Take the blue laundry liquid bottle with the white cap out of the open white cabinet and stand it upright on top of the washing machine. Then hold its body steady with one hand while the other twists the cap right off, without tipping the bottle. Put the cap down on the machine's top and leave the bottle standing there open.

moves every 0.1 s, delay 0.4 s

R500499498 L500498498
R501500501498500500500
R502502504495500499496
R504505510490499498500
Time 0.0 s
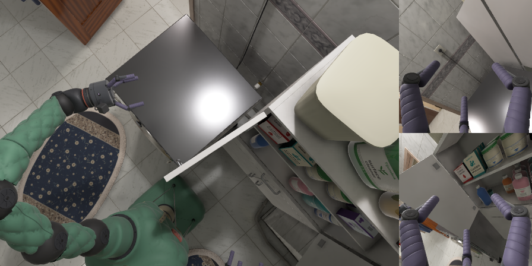C584 R533712167529507595595509471102e472633095 L448694307596507526523529407102e385632226

R506508515485499496494
R507511518481499496500 L499498499
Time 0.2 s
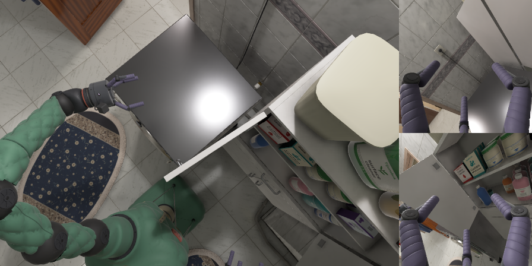C584 R533712167529507595595509471102e472633095 L448694307596507526523529407102e385632226

R508512520479499495497
R508513521477499495500
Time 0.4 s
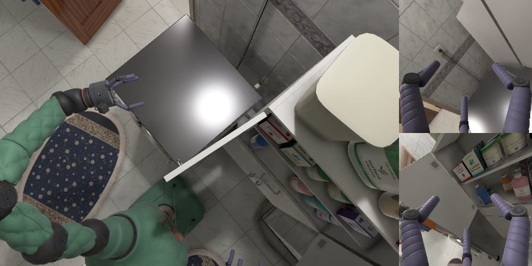C584 R533713169529512595595506471098e471633094 L448694307596507526523529407102e385632226

R509513523477500494497
R509514523477500493500
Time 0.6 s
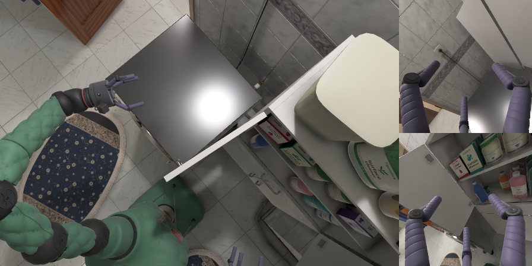C584 R534714172528519594596502471095e470633094 L448694307596507526523529407102e385632226

R509515524477500492496
R509515526477500491500
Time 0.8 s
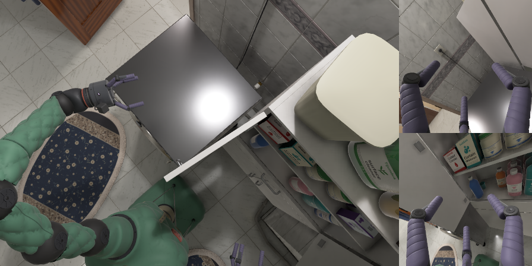C584 R536717176528530591596496472092e469633092 L448694307596507526523529407102e385632226

R509515528478499490496
R509516530478499489500
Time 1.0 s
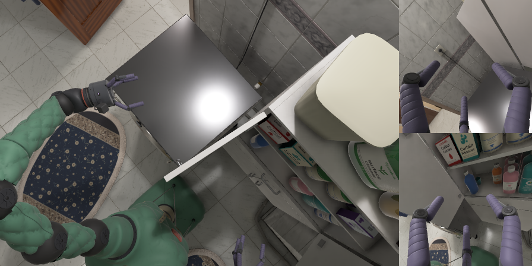C584 R537719180529541587596489473088e470633090 L448694307596507526523529407102e385632226

R509517531479498488495
R510518534481498486500
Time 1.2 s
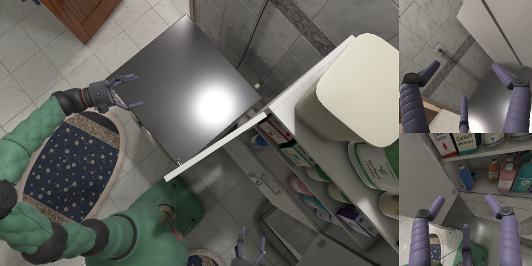C584 R540723186532553579595479476084e474634090 L448694307596507526523529407102e385632226

R510519537483496484495
R511519539485495483500
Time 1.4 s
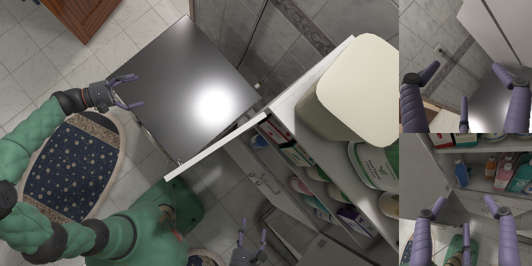C584 R541725189534559573594472479080e476635090 L448694307596507526523529407102e385632226

R511519541486494482495
R512520542488493480500e513530541
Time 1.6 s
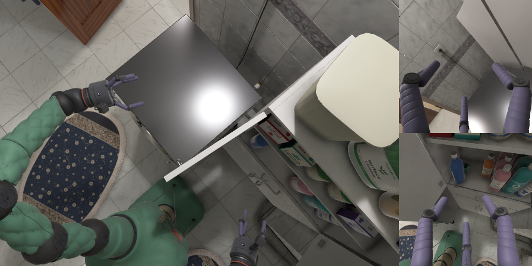C584 R543729197538566564591461486075e482639096 L448694308596507526523529407102e385632226

R512520543490491479495e513529542
R512519543493490479500e512529541
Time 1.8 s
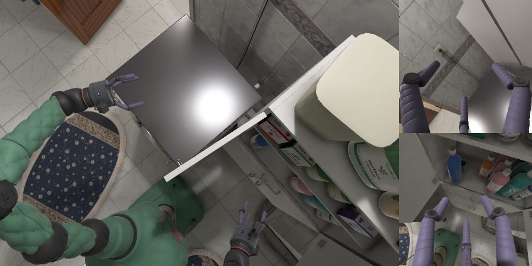C584 R545732202542568560588454491069e483642099 L448694308596507526523529407102e385632226

R512518543496489479495e511529538
R512517541498488479500e510530535
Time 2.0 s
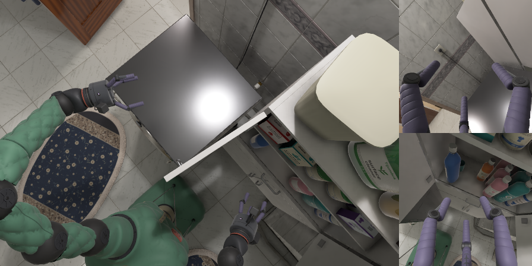C584 R547736211548568555582442500064e487649109 L448694308596507526523529407102e385632226

R512516540500487479500e511531534
R511514538502487479500e512528531
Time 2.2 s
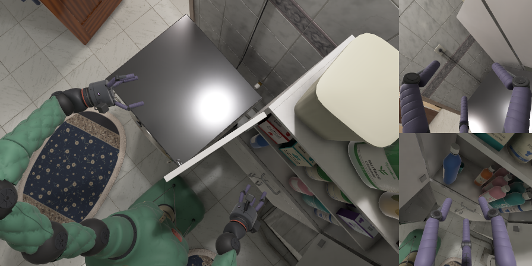C584 R549739217552566554576435507059e488651113 L448694308596507526523529407102e385632226

R511513536504487479500e515527531
R510512533505486480500e516526527
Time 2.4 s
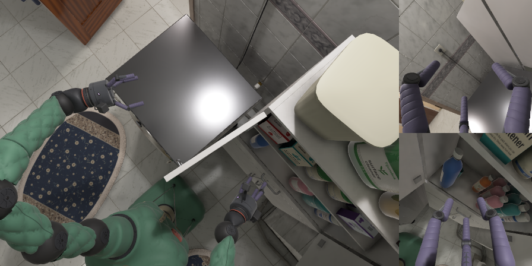C584 R551742224556561556567427513053e491656120 L448694308596507526523529407102e385632226

R509511531507486481500e519526527
R509510528509486481500e523525526
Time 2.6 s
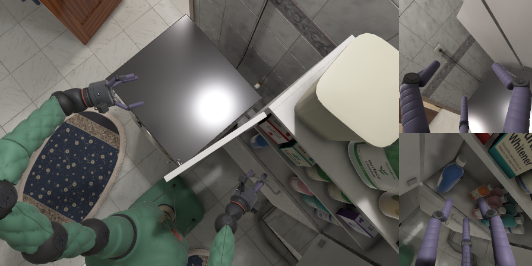C584 R553745232559554560556419518053e493661126 L448694308596507526523529407102e385632226

R508508526510486482500e527524527
R507507523511487483500e527525525
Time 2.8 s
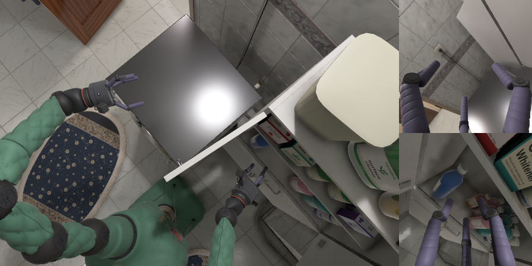C584 R556747238560546565545413520053e495665131 L448694308596507526523529407102e385632226

R506506520511488485500e527523522
R504505515509490488500e524520519
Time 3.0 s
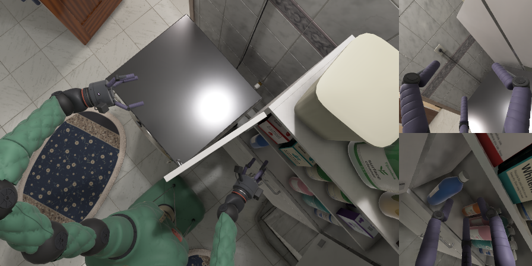C584 R558750245559534573530407520053e500671138 L448694308596507526523529407102e385631226

R504503510507492491500e519518514
R502501505505495494500e512511508
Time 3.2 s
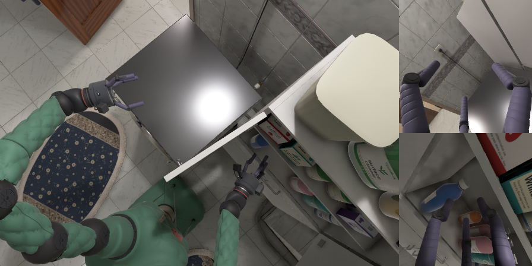C584 R559751248557526578521404517053e502673140 L448694308596507526523529407102e385632226

Re507507505
hold
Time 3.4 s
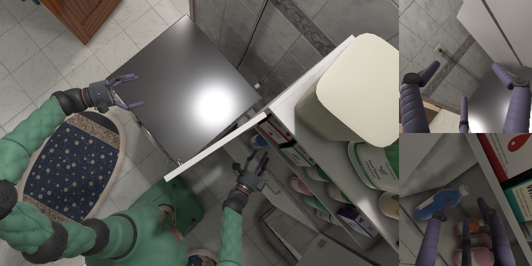C584 R560752253553515584510401511053e509678146 L448694308596507526523529407102e385632226

hold
hold
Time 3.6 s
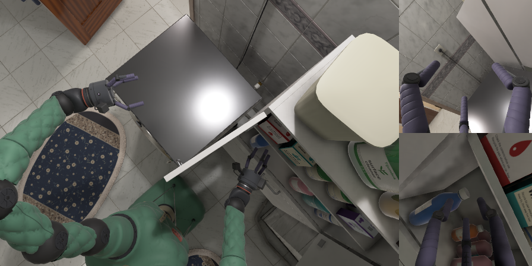C584 R561753254550511586506401509053e510679147 L448694308596507526523529407102e385631226

hold
hold
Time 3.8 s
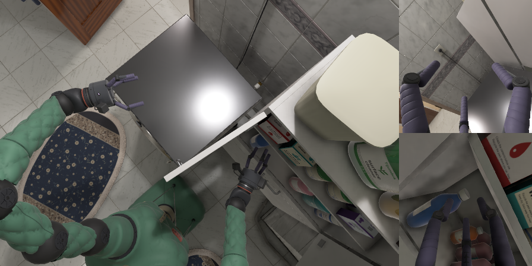C584 R561753254550509586504400507053e511681148 L448694308596507526523529407102e385631226

R500498498
R500497497
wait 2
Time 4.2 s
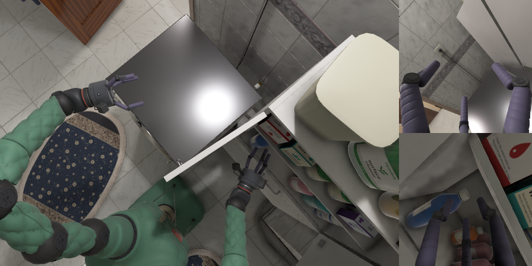C584 R561753254549508586504400507053e512681148 L448694308596507526523529407102e385631226

hold
R505498506
R509498515
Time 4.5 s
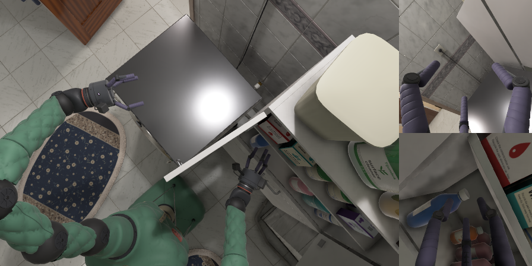C584 R561753254549508586504400507053e512681148 L448694308596507526523529407102e385631226

R514497524
R516498528
R516497529
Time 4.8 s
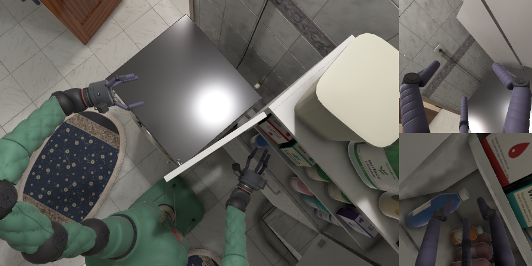C584 R561753254549509586504400507053e512681148 L448694308596507526523529407102e385631226

R515498527
R513498523
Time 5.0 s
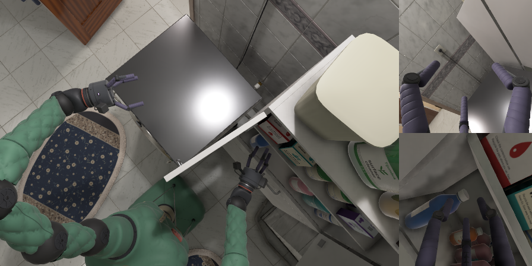C584 R562752256550508586504400507053e512681149 L447694307596507526523529407102e385631226

R511498518
R507498510
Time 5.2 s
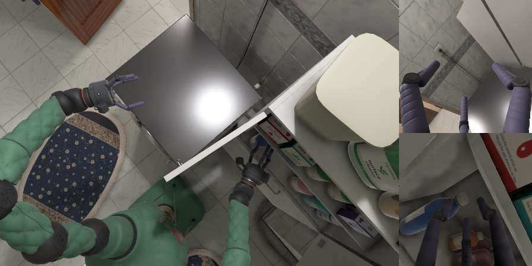C584 R566752262550508586504400507053e514684154 L448694308596507526523529407102e385631226

hold
R501498500
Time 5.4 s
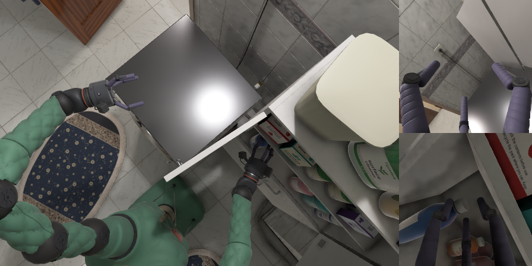C584 R568752267549508586504400507053e515686157 L448694308596507526523529407102e385631226

R500497499500500500460
R500498499500500500460
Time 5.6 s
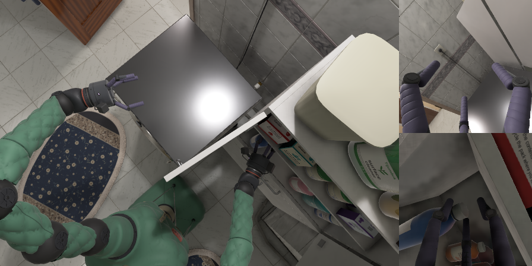C584 R570752270549508586504400507053e515687158 L448694308596507526523529407102e385631226

R500498499500500500460
hold
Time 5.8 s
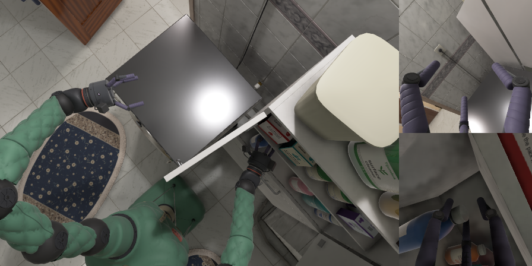C584 R571753271549509586504400507053e515688159 L448694308596507526523529407102e385631226

R500498498500500500460
R500498498500500500464
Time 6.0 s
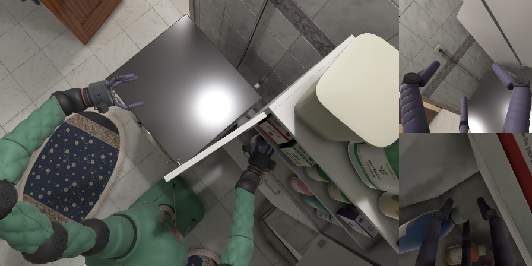C584 R571752272549509586504400507053e515688159 L447694307596507526523529407102e385631226

hold
hold
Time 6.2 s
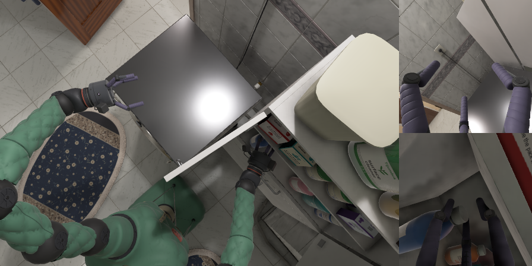C584 R571752272549509586504400508037e515688159 L448694308596507526523529407102e385631226

hold
hold
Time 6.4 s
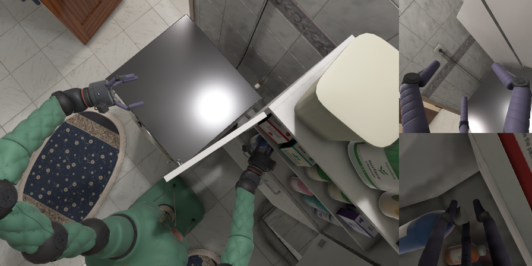C584 R571752272549509586504400508036e515688159 L448694308596507526523529407102e385631226

hold
hold
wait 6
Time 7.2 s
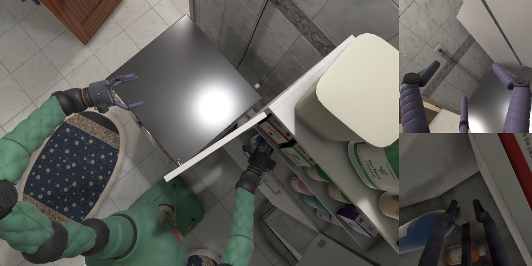C584 R571752272549509586504400508035e515688159 L448694308596507526523529407102e385631226

hold
hold
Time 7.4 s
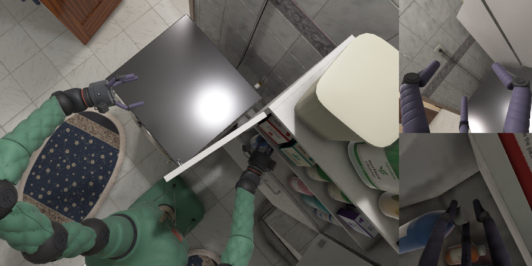C584 R571752272549509586504400508035e515688159 L448694308596507526523529407102e385631226

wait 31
R500495498
R500493498
R500490498
R500489499
hold
hold
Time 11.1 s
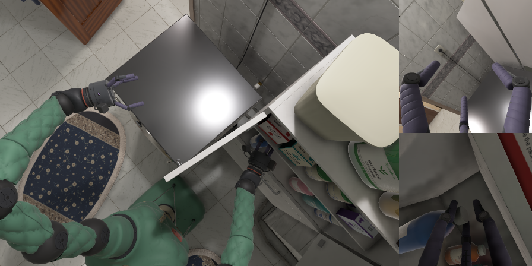C584 R571752271549509586505400508036e515687159 L448694308596507526523529407102e385631226

R500496498
hold
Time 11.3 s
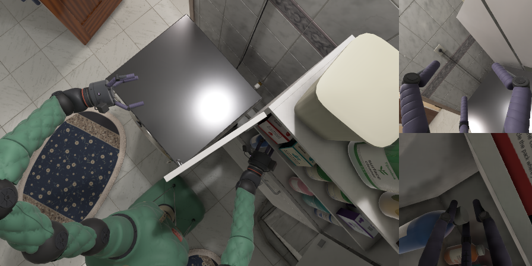C584 R571751271549509586504400508036e515686158 L448694308596507526523529407102e385631226

hold
hold
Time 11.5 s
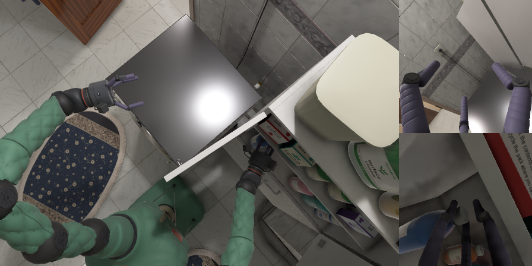C584 R571750272549509586505400508036e515686158 L448694308596507526523529407102e385631226

hold
hold
hold
